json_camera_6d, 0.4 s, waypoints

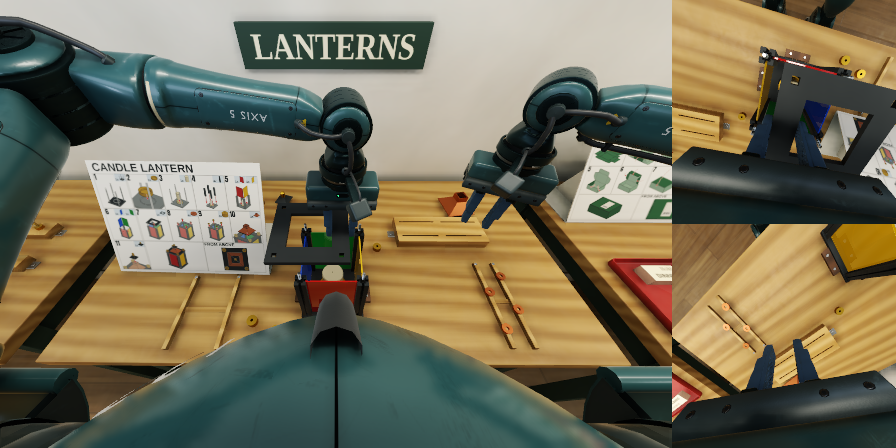R 269 -11 428, 0 66 75, -90 -33 28, 26. L 9 10 435, -1 66 75, -100 -1 -1, 32. Base. Head 0 49. Camera 565, 0 -66 -75
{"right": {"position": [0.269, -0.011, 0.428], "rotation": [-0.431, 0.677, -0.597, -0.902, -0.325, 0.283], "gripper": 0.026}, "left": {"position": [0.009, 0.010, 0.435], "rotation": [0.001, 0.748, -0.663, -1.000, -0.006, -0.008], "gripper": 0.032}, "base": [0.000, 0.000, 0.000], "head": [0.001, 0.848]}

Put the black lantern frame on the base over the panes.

{"right": {"position": [0.269, -0.011, 0.428], "rotation": [-0.431, 0.677, -0.597, -0.902, -0.326, 0.282], "gripper": 0.026}, "left": {"position": [0.029, 0.010, 0.446], "rotation": [0.000, 0.750, -0.661, -1.000, 0.001, 0.001], "gripper": 0.000}, "base": [0.000, 0.000, 0.000], "head": [0.001, 0.847]}
